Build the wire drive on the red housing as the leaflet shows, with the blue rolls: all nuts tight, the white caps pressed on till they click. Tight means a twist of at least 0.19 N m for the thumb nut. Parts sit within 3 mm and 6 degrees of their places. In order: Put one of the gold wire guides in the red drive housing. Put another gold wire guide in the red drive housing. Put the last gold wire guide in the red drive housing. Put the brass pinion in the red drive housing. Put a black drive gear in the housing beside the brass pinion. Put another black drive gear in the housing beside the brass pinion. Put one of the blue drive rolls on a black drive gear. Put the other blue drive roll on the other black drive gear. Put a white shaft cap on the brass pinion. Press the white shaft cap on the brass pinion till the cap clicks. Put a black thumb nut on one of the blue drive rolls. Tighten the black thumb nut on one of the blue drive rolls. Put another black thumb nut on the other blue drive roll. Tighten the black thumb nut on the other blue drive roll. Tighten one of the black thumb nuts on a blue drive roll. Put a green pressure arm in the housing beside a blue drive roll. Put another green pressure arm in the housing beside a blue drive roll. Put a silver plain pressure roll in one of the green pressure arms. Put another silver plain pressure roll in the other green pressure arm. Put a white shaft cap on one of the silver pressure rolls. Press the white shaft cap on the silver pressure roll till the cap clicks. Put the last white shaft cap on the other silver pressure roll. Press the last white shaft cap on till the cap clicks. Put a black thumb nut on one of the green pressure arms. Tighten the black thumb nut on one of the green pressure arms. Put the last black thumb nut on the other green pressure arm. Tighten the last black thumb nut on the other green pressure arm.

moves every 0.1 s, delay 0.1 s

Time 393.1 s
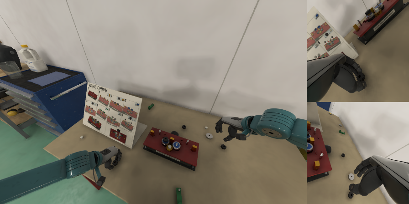C537 R584609330500600500488500599032t515523624i524571625m506570625e636556251 L453645312500600500461500408026t515474624i524432625m506433625e384580250

Lt500497500i500505500m500505500
Lt500496500i500505500m500505500
Lt500499500i500501500m500501500
Lt501490498i499504499m500504498
L500500500t502480494i499508497m499508496
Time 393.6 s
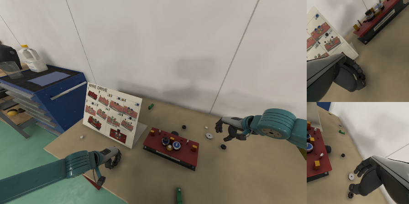C537 R584609330500600500488500599032t515523624i524571625m506570625e636556251 L453645312500600500461500408021t515472625i524436626m506437626e384580250

Lt502474490i498512495m499512494
L500494500i498512496
L501485500t502475491i498513496m500513495
L507474502t502476491
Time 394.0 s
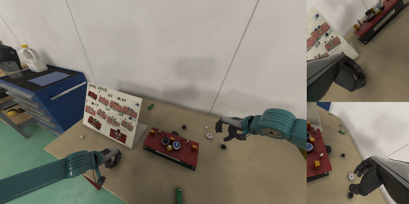C537 R584609330500600500488500599032t515523624i524571625m506570625e636556251 L453644312500600500461500408017t516469624i524437625m506437625e384580250

L519466504
L532464506
L542469508e525504535
L549474510e533506539
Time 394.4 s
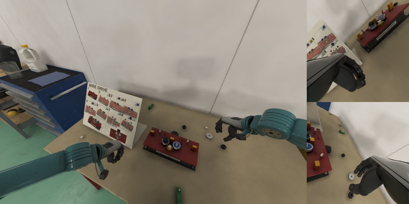C537 R584609330500600500488500599032t515523624i524571625m506570625e636556251 L461632314500600500461500408017t516469624i524437625m506438625e387579256

L552479510e540508538
L553483509e545507535
L554486509e548505533
L555487510
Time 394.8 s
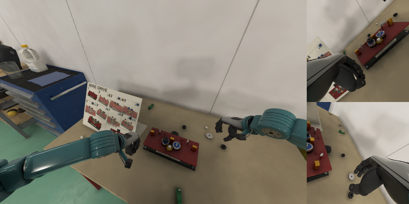C537 R584609330500600500488500599032t515523624i524571625m506570625e636556251 L481623318500600499461500408017t516469624i524437625m506438625e402581272

L555489510
L555490510
L555491509
L554492510e551493515
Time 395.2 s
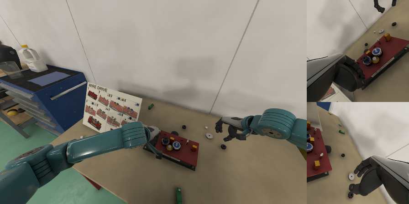C537 R584609330500600500488500599032t515523624i524571625m506570625e636556251 L504618322500600499461499408017t516469624i524437625m506438625e424582283

L553495510e550489512
L547498508e542484510
L536501506e530482508
L522505504e517486506
